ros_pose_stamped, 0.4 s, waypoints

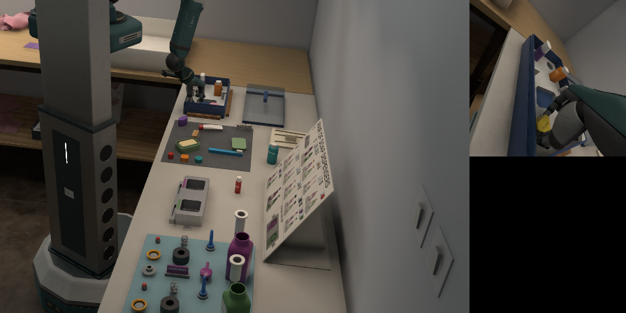R 425 -152 33, -2 -18 -98, 99 -17 1, 20, tips 11 20 125, 16 64 124, 7 45 63. Base. Camera -1315 -1311 1026, 76 41 -51, 53 -84 10
pose: {position: {x: 0.4254, y: -0.1519, z: 0.0327}, orientation: {x: 0.762, y: 0.641, z: -0.067, w: 0.061}}
gripper: {position: 0.0196}
thumb: {thumb_x: 0.0109, thumb_y: 0.0199, thumb_z: 0.1246}
index: {index_x: 0.0161, index_y: 0.0643, index_z: 0.1244}
middle: {middle_x: 0.0068, middle_y: 0.0446, middle_z: 0.0631}
base: {forward: 0.0000, left: 0.0000, turn_left: 0.000}

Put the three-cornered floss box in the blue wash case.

pose: {position: {x: 0.4256, y: -0.1517, z: 0.0325}, orientation: {x: 0.762, y: 0.641, z: -0.067, w: 0.062}}
gripper: {position: 0.0207}
thumb: {thumb_x: 0.0109, thumb_y: 0.0178, thumb_z: 0.1246}
index: {index_x: 0.0162, index_y: 0.0664, index_z: 0.1244}
middle: {middle_x: 0.0068, middle_y: 0.0446, middle_z: 0.0630}
